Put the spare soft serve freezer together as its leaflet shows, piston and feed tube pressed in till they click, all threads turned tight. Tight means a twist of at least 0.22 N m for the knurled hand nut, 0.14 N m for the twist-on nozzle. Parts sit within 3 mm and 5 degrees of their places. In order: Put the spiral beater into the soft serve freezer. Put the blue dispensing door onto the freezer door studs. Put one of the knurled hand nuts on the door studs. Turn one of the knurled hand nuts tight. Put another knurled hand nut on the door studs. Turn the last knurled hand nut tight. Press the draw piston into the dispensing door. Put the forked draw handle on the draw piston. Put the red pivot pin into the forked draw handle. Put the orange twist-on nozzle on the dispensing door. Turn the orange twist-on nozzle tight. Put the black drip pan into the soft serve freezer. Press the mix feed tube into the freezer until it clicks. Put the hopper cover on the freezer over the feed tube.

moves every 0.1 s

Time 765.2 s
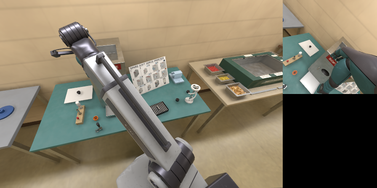C548 R432589375501600500457500590093t515490622i521603619m504605623r487605619l472601598e461553338 E474548

R501500502
R501497501
R500491501e500491500
R500483501e500483500
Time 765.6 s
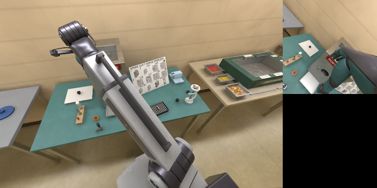C548 R433588374501600500456500590093t515490622i521603619m504605623r487605619l472601598e463554337 E474548

R501477502e500477501
R501474502e500475501
R501477502e500477501
R500479501e500479500
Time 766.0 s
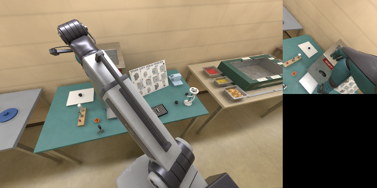C547 R429587373501600500455500589093t515490622i521603619m504605623r487605619l472601598e459553336 E474548

R501481501e500480500
R501480502e500480500
R501481502e501480500
R500488502e500486499
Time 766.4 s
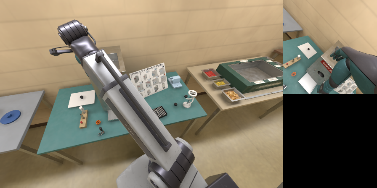C548 R429585373501600500457500590093t515490622i521603619m504605623r487605619l472601598e459550335 E474548

hold
hold
R501499501
hold
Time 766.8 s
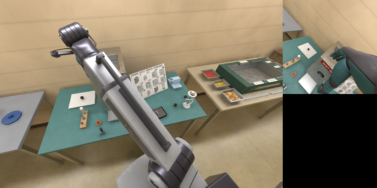C549 R427588373501600500456500590093t515490622i521603619m504605623r487605619l472601598e458553336 E474548

hold
R511504509500504501500t500503500i500498501m500497500r500497500l500498501
R522509517500509501500t500511502i500495502
R533514524499513501500t500501500i500499500m500499500r500499500l500499500
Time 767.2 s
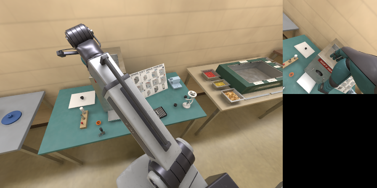C549 R433591377500600500464500593090t515496623i521600620m504603623r488603620l472600599e460554337 E474548

R540517528499515501500t500507501i500497501m500498500r500499500l500500501
R543519529500516501500t500496499i500501500m500499500l500499501
R544520528500517501500t500497499
R545521527499517501500l501500500
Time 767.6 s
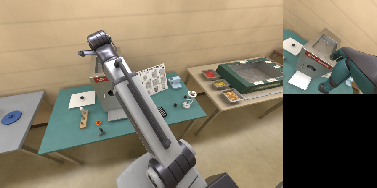C548 R452600387497600499487500599092t515494622i521601620m504602623r488602620l472599600e471563343 E474548

R545521527499517501500r500501500l500501500
R546521526500517500500
R546521524500517500500
R547522523500517500500
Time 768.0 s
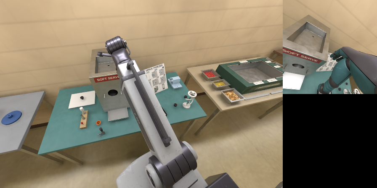C548 R471609397495600499512501599093t515493622i521601620m504602623r488603620l472599600e482570349 E474548

R547522522500517500500
R547522521499517499500
R547522520499517499500
R547522519499517499500
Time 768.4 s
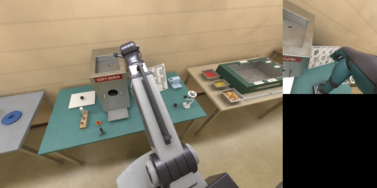C548 R490618405495600499535503594093t515493622i521601620m504602623r488603620l472599600e493577356 E474548

R548522517499517500500
R548522516500516499500
R548522516500516499500
R548522515499516499500
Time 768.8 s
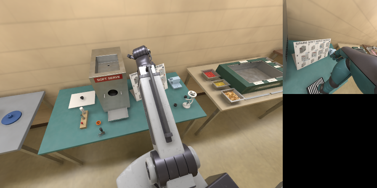C548 R510628411494600499556504583093t515493622i521601620m504602623r488603620l472600600e504585363 E474548

R549523514499516499500
R549522512499516499500
R549522511499515499500
R549522511500515498500
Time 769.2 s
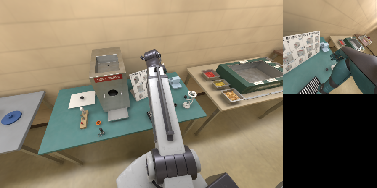C548 R531637416494600499573505568093t515493622i521601620m504602623r488603620l472600600e516592370 E474548

R549522511500515498500
R550522509499515499500
R551522508499515499500
R550522508499515498500
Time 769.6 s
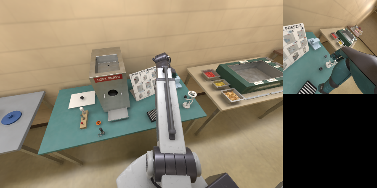C548 R552646419495600499586505551093t515493622i521601620m504602623r488603620l472600600e529599377 E474548

R549522507500514498500
R549522506500514498500
R550522505500514498500
R551522505499514498500
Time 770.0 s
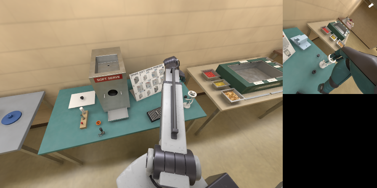C548 R573656421496600500595504532093t515493622i521601620m504602623r488603620l472600600e543606383 E474548

R550522504499513499500
R550522503500513499500
R550521502500513498500
R550521502500513498500
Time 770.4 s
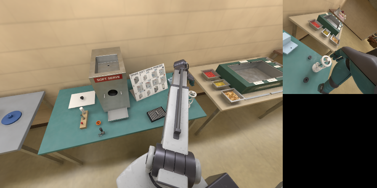C548 R594665421497600500599503514093t515493622i521601620m504602623r488603620l472600600e559614389 E474548

R550522501500512498500
R549521500500512498500
R547520500500511498500
R540516500500509498500
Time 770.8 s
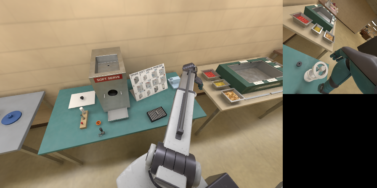C548 R615673421498600500600502497093t515493622i521601620m504602623r488603620l472600600e576622395 E474548

R529512500500507498500
R516507500
hold
hold
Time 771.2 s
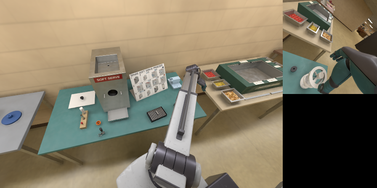C548 R621676421500600500600500493093t515493622i521601620m504602623r488603620l472600600e582625396 E474548

hold
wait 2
R498499501
hold
hold
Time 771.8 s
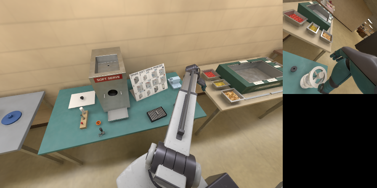C548 R620676421500600500600500493093t515493622i521601620m504602623r488603620l472600600e582625396 E474548

R499500501
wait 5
R496511501t500501500i500499500m500499500r500499500
R492524502
R491532503
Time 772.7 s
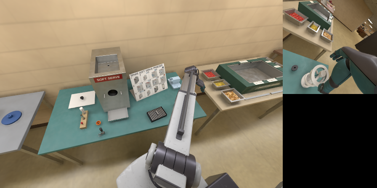C548 R619681421500600500600500493092t515494622i521600620m504601623r488602620l472600600e580629397 E474548

R492533503
R494529501
R497522500
R499512500
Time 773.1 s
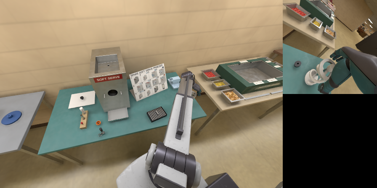C548 R617693421500600500600500493091t515494622i521600620m504601623r488602620l472600600e579639397 E474548

hold
hold
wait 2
Rt500502500i500502500m500498500r500499500l500499501
Rt500505500i500499500m500495500r500496500l500497502
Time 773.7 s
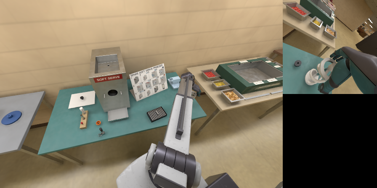C548 R617694421500600500600500493090t515495622i521601620m504600623r488601620l472599600e579640397 E474548

Rm500495500r500496500
Rt500505500m500495500r500496500l500496502
Rt500505500i500499501m500495500r500496500l500496502
Rt500505500i500496502m500495500r500496500l501496502
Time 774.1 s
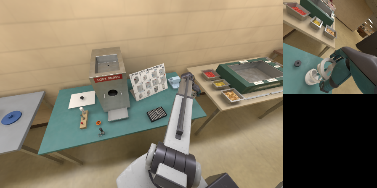C548 R617694421500600500600500493080t515502622i521599621m504594623r488595620l472594602e579640397 E474548

Rt500504500i500493502m500499500r500496500l501496502
Rt500503500i500499500m500501500r500496500l500496502
Rt500503500i500499500r500496500l500496502
Rt500503500i500497501r500496500l500496501
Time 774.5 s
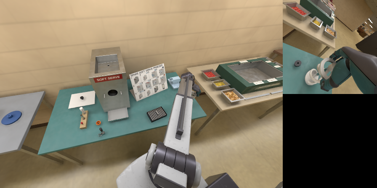C548 R617694421500600500600500493074t515505622i521595621m504595623r488590620l472589604e579640397 E474548

Ri500492502r500496500l500496501
Rt500503500i500490501r500496500
Rt501516499i499486501m500495500r500496500l500500501
R499500501t502536494i499478501m500489500
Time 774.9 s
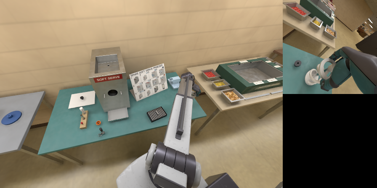C548 R617694421500600500600500493070t515506622i521589622m504592623r488587620l472586605e579640397 E474548

Rt504551485i499471499m500485499r500494500
Rt504549485
Rt504549485i499468498m500485499l500499500
R499500501499500500500r501493500
Rt504549484m501485499
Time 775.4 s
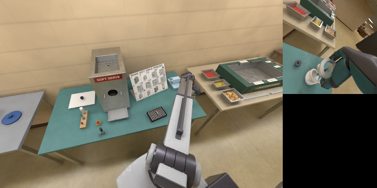C548 R617694422499600500600501493068t515508623i521589623m503591623r487587620l472585605e579640397 E474548

hold
R500498500
R500488500
R498476501
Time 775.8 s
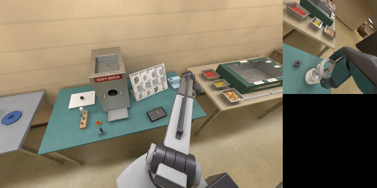C548 R617691421500600499600500493068t516508623i522589623m504591623r487586620l472585605e579638397 E474548

R488467502
R477461504
R467461505
R460463507
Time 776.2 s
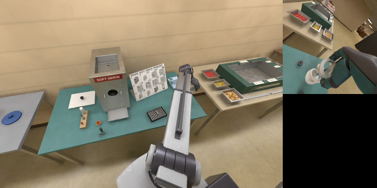C548 R609677423500600500600500493068t516508623i522589623m504591623r487586620l472585605e572626398 E474548

R458466507
R458467507
R465472506
R474479505
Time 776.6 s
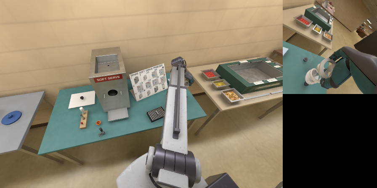C548 R591663425500600500600500493068t516508623i522589623m504591623r487586620l472585605e558615400 E474548

R486488503
Rt503549483
R499499501
hold
